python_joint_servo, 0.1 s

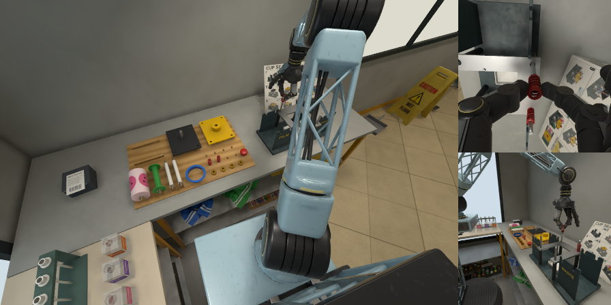R joints 30 39 0 84 1 56 -35, 725 -384 255, 3 0 -100, 100 8 3, 13, tips 0 -19 175, 30 95 176, 0 17 177, -30 99 175. Torso joints 545. Base. Head -19 53. Camera 10 179 888, 57 -20 -80, -33 -94 0
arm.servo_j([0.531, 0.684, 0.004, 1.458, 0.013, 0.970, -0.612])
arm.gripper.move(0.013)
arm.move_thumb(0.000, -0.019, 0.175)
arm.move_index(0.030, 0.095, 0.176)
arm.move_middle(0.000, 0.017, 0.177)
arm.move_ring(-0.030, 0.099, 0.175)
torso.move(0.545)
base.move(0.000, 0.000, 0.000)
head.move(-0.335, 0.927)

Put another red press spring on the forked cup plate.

arm.servo_j([0.530, 0.686, 0.004, 1.462, 0.013, 0.965, -0.612])
arm.gripper.move(0.000)
arm.move_thumb(0.000, -0.007, 0.170)
arm.move_middle(0.000, -0.001, 0.170)
